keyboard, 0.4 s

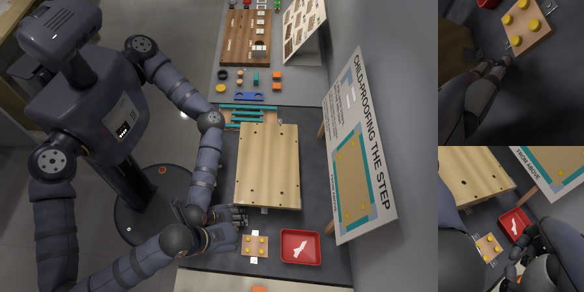R -47 833 202, 0 100 0, 95 0 32, 0, tips 17 36 106, 18 58 108, 6 44 74, -10 40 66, -22 39 59. L -78 1001 302, -27 93 24, -96 -24 -14, 30, tips 56 -104 75, 27 -143 97, 4 -154 102, -18 -145 97, -40 -122 85. Base. Camera 1035, -6 85 53, 100 7 0

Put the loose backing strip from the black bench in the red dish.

L> d1 f21 w2 x1
